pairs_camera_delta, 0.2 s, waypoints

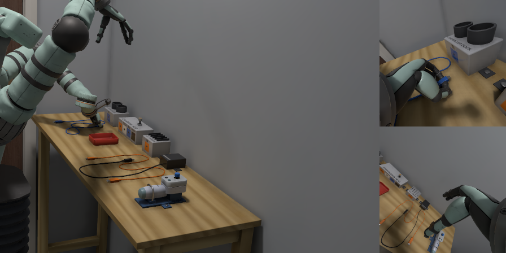R -241 -271 1555, -9 96 27, 87 -5 49, 81, tips 13 -10 103, 18 89 104, 3 90 105. L -384 5 2116, 35 80 48, 49 28 -83, 2, tips 16 -30 90, 15 -50 91, 6 -38 52. Base. Camera 614, 9 -96 -27

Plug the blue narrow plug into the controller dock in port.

R: position x=+0 y=+0 z=+0 | L: position x=+0 y=+0 z=+0 grip=-2 thumb thumb_x=+1 thumb_y=-1 thumb_z=-1 index index_x=+1 index_y=+2 index_z=-1 middle middle_x=+0 middle_y=+0 middle_z=+0 | base forward=+0 left=+0 turn_left=+0.0
